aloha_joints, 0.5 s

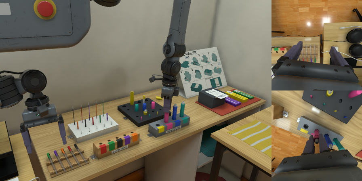R joints -44 107 -40 110 -4 -8 -122, 131 -555 119, 0 0 -100, 71 -70 0, 19. L joints -25 21 -68 127 -10 -101 76, -11 -13 170, -24 -6 -97, 4 100 -7, 94. Torso joints 584. Base. Camera -661 -22 624, 83 -38 -40, -41 -91 2
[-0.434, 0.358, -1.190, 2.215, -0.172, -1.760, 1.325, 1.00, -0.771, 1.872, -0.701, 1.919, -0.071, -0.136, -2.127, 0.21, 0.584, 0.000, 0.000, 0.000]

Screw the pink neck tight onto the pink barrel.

[-0.434, 0.359, -1.189, 2.210, -0.172, -1.755, 1.324, 1.00, -0.625, 1.824, -0.786, 1.916, -0.144, -0.138, -1.133, 0.12, 0.586, 0.000, 0.000, 0.000]
